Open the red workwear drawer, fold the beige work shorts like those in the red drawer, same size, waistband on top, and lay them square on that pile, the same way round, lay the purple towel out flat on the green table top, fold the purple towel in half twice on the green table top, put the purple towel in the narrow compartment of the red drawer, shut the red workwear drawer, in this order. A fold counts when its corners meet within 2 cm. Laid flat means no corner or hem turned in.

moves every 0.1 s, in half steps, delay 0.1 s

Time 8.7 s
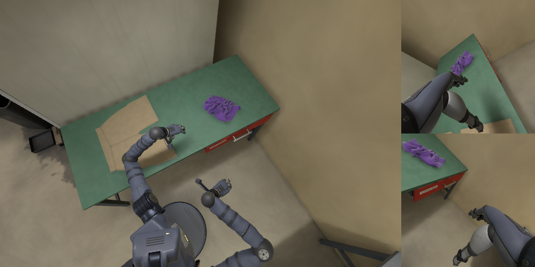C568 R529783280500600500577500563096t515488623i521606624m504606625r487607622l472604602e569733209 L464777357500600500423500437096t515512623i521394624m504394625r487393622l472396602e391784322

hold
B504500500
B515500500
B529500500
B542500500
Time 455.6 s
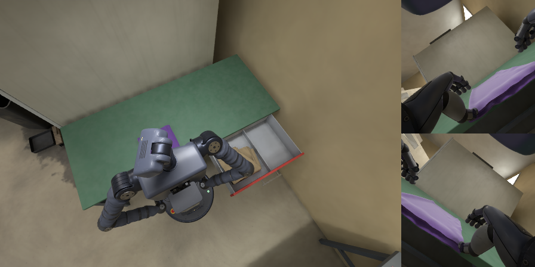C568 R474829330453561563464421550048t515515625i521578625m504578626r487579622l472580609e571776306 L427829305478561576517579441048t515485625i521422626m504422625r487422622l472420610e375780233

R500500500
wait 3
R500502500502500501500 L498502499
R501504498 L499506497
R499508497503500502500 L498510496503500502500
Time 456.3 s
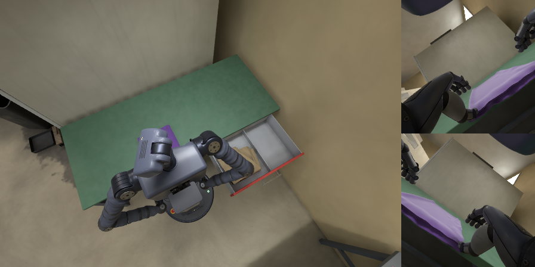C568 R475830330453561563464421549048t515515625i521578625m504578626r487579622l472580609e571776306 L427830305477561576517579441048t515485625i521422626m504422625r487422622l472420610e375780233

R500512496505500503500 L498512496506500502500
R502518497507500504500 L497518493508500503500
R502522497507500504500 L497522493508500503500
R502524497508500505500 L497524493511500502500
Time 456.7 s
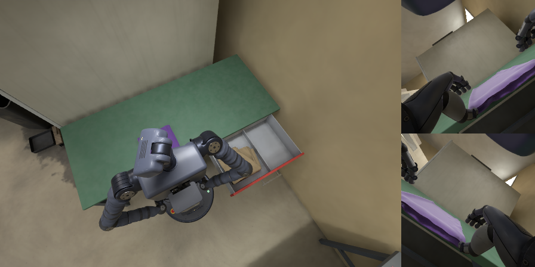C568 R475833330451557566466418546048t515515625i521578625m504578626r487579622l472580609e568779306 L426833303476557578516582445048t515485625i521422626m504422625r487422622l472420610e377782234

R502526497509500508500 L496524495512500503500
R501526498509500508500 L496526495512500503500
R500524500510500507500 L497526498511500505500
R498524503510500507500 L497524501511500505500
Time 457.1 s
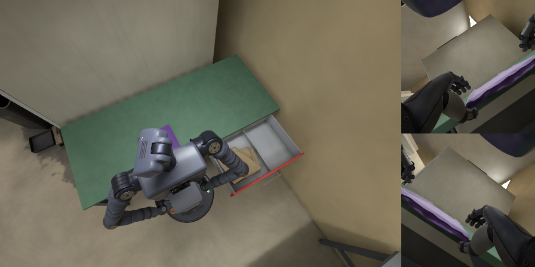C568 R475838329448550570471413540048t515515625i521578625m504578626r487579622l472580609e563783307 L426838302475549583514587453048t515485625i521422626m504422625r487422622l472420610e381786236

R497524505510500507500 L495522504511500502500
R495518511508500505500 L493518510511500502500
R492512516507500507500 L492514516509500504500
R490506520 L490506520
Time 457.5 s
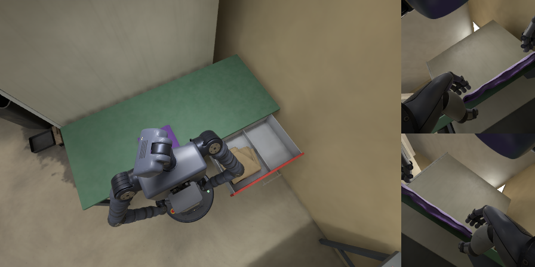C568 R474842331446542573475409534048t515515625i521578625m504578626r487579622l472580609e558787308 L424842304474541587512591460048t515485625i521422626m504422625r487422622l472420610e385789239

R490502520503500502500 L490502520504500500500
R489500521 L489500517
R490498520502500501500 L489498517502500501500
R492492516503500502500 L491492513502500501500
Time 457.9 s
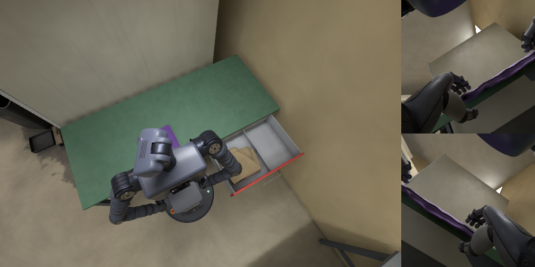C568 R472842335445539574477408531048t515515625i521578625m504578626r487579622l472580609e556789310 L422842308474539588511592463048t515485625i521422626m504422625r487422622l472420610e384789241

R495488511 L493486510
R497482505 L497480505502500501500
R499478502i500499500m500499500r500499500e514490493 L499478502i500501500
R500476500t500501500 L502476501500500500500t500499500
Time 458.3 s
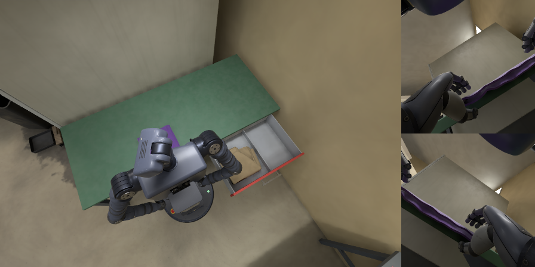C568 R471839337445537574478407530048t515515625i521578625m504578626r487579622l472580609e558788310 L421839310473537589510593464048t515485625i521422626m504422625r487422622l472420610e381788241

R500476500498500499500t501500500r500497500l500498500 L503476499498500499500r500501500l500501500
R498480503497500498500t500506499i500497499m500498499r500493500l500493500 L500482500497500498500t500494499i500503499m500502499r500507500l500506500
R497486505497500498500t500501500i500499500m500499500r500498500l500498500 L499486502496500500500t500499500i500501500m501500500r500502500l500502500
R498490506t500505500i500497500m500498500r500496500l500496500 L499490502t500495500i500503500m500502500r500505500l500505500
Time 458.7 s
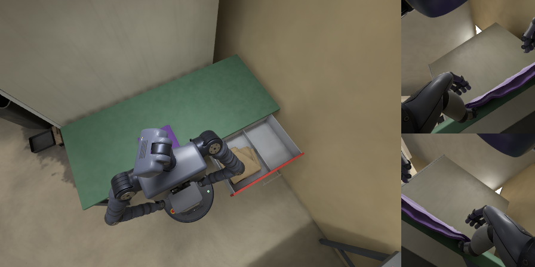C568 R470834338445539574477408532043t515518624i521576625m504577625r487574622l472576609e561786310 L421834310474539588511592462043t515481624i521424625m504423625r487426622l472423610e379786239

R498494503498500499500t500499500i500500501m500500501r500503500l501503500 L500494500498500499500t500501500i500499500m500501500r500497500l500498500
Rm500500499 Lm500501500
Rt500499500i500501500m500501500l500503500 L500500500i500499500
hold
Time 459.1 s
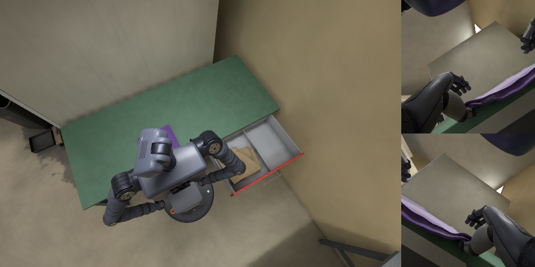C568 R470833338445541573476409533043t515518624i521576626m504576625r487576622l473578609e562785310 L421833310474541588512591461043t515482624i521424625m504424625r487423622l472422610e378786239

hold
Rt500501500m500499500 Lt500499500r500502500l500502500
Lt500500501r500501500l500500499
R500502500i500499500r500497500l500497500 Lr500503500l500502500
Rt500507499i500496499m500498499r500494500l500494500 L500502500t500493499i500504500m500502500r500505500l500504500
R500502500t501516498i500492499m500496499 L501504498t500496499m500503500r500504500l500503500
R501504498t502528492i499486497m500493498 L501504498i500501500m499500500r500503500l500503500
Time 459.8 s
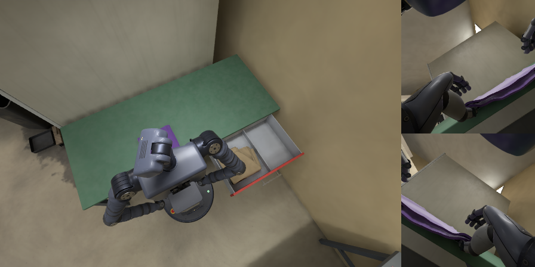C568 R470834338445541573476409533039t515520624i521573625m504575625r487572622l472574609e562785310 L421834310474541588512591461038t515479624i521426625m504425625r487428622l472426609e378786239

R502504501t503532490i499485496m500491498r500497500l500497500 L499504497t501488498i500506499m500503500r500503500l500503500
R500506500t503529487i500483495m500489497r500495500l500495500 L499506497t500499500i500504500
R501506498t503522489i500485495m500489498r500494500l500494500 L501506498t499498501i500504500m500505500r500504500l500504500
R502506497i500484495r500494500l501494500 L502506497t499500501i500503500m500504500
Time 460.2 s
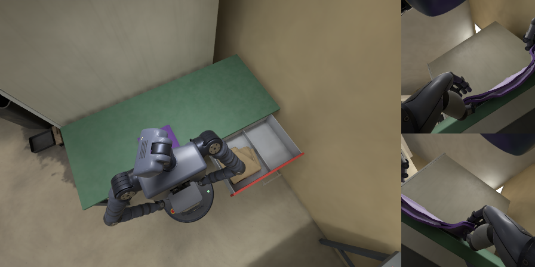C568 R470835338445540573476409533002t517545618i521562623m504563622r487567622l472569609e561786310 L421835310474541588512591461028t516473623i521431625m504428625r487431622l472429609e379786239

R502506497t502520489i499482494m500493499r500495500l501495500 L500506496i500504500m500504500r500505500l500505500
R502506497t502521489i499480494m501493499r500495500l500495500 Lt500496500i500504500m500504500
Rt503522488m501493498 L501504498t500496500i500504500m500504500r500505500l501506500
R501504498t503525486i498478492m501492497r500496500l500497500 L501506498t500496500i500504500m500504500
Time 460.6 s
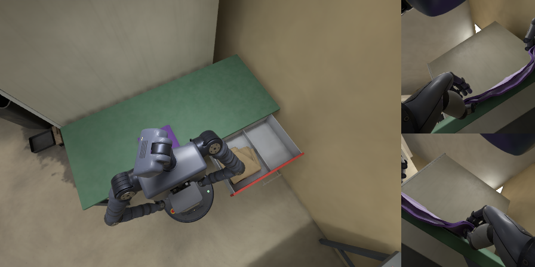C568 R471836337445540573476408533000t517546619i522562625m504560623r487560622l472562609e560786310 L421836309474540588512591461021t515471624i521436625m504434625r487436622l472434609e380787239

R502506497i498477491m500491497r500497500l500497500 L501506498t500496500i500504500m500504500r500506499l500506500
R502506497t503526485l500497500 L501506498t500496500i500504500m500504500
R501504498t504527484i498475490m500490496r500498500 L502506497t500496500i500505500m500504500r500506500l500505500
R501504498r500498500l500498500 Lt500496500i500505500m500505500r500505500l500506500
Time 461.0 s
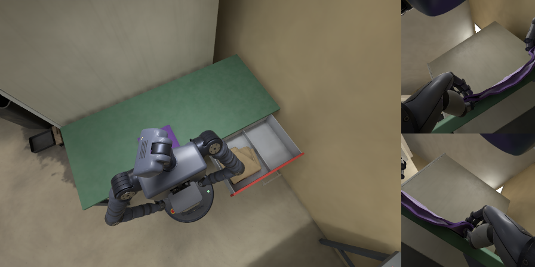C568 R471837337445540574476408532000t517546619i526560625m504559624r487557622l472559609e560787310 L422837309474541588512591461011t515466624i521441625m504439625r487443621l472441609e380787239

R501504498t503527484i492479491m500489496r500498500l500498500 L499502497t500496500i500505500m500505500r500505500l500506500
Rt504527484i489483493m501488496r500498500l500498500 Lt500495500i500505500m500505500r500505500l500506500
Rm501488495r500498500 Lt500494500i500506500m500505500r500505500l501505500
Rt506527483i494478490m501488495r500498500l500498500 Lt500493500i500508499m500506500r500505500
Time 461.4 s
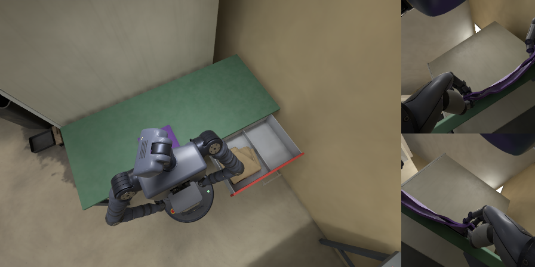C568 R471838337445540573476408532000t513548619i522558625m504559625r487554622l472556609e560787310 L422838308474541588512591461005t516464625i521444627m504444626r487449622l472448610e381787239

Rt508527483i500476489 Lt499497499i500509498m500506500
Rm502487495r500499500 Li500506498m500507499
Rt507528483 L500502500t500485496i499509497m500505497
Lt502467488i498516494m501508495
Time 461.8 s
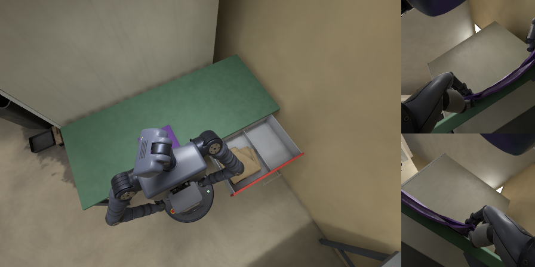C568 R471838337445540573476408533000t513548619i522558625m504559625r487553622l472555609e560787310 L422838308474541588512591461004t515467626i522448626m504448627r487453622l473451609e381787239

Lt505453476i497524489m501512493
Ri497475489m501486494r500499500l501499500 Lt506449471i495527486m501514492
L500500500m501514492
Li496528485
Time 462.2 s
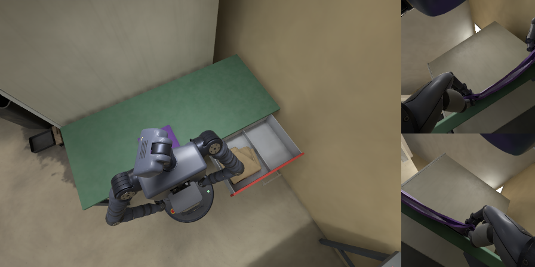C568 R471838337445540573476408533000t514548620i523558626m504560626r487552622l472554609e560787310 L422838308474540588512591461000t515463626i522447627m503448626r487453622l473451609e381787239

Rt507529482i496475488m501485494l500499500 Lt506452471
Rr500499500
hold
Rt507530481
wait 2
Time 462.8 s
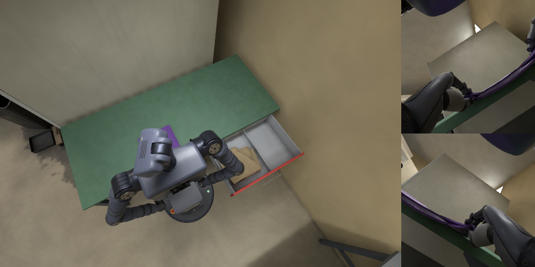C568 R471838337445540573476408532000t514548620i523558626m503559626r487551622l473553609e560787310 L422838308474540588511591461000t516462626i522446627m509447626r487453622l473451609e381787239

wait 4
R500498500498500499500 L499498502
R499496502 L498494503498500499500
R498490506495500497500 L498488506495500497500
R496484509493500496500 L497484508492500495500
R495478511489500495500 L495478511489500495500
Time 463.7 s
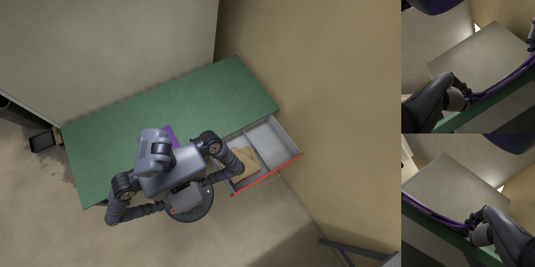C568 R471836337446543572474410535000t514548620i523558626m503559626r487551622l473553609e562785310 L421836309475543587513590459000t516462626i522446627m509448626r487453622l473451609e378786239

R492474512487500494500 L491474513487500494500
R491472513487500494500 L491472513485500493500
R493472515488500492500 L493472515488500492500
R494476513488500492500 L494476513490500493500
